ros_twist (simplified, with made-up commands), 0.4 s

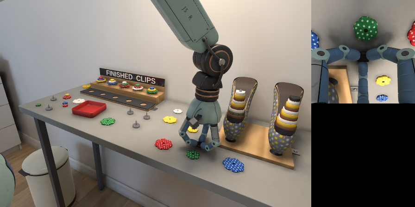R 385 -401 808, -1 0 -100, 52 85 0, 14, tips 0 -14 132, 13 7 132, -14 8 132. Base. Camera -83 -496 1136, 81 42 -40, 47 -88 2

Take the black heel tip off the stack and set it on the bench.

twist: {linear: {x: 0.000, y: -0.001, z: -0.021}, angular: {x: 0.00, y: 0.00, z: 0.00}}
gripper: {position: 0.000}
thumb: {thumb_x: 0.000, thumb_y: 0.000, thumb_z: 0.000}
index: {index_x: 0.000, index_y: 0.000, index_z: 0.000}
middle: {middle_x: 0.000, middle_y: 0.000, middle_z: 0.000}
cmd_vel: {linear: {x: 0.000, y: 0.000}, angular: {z: 0.000}}
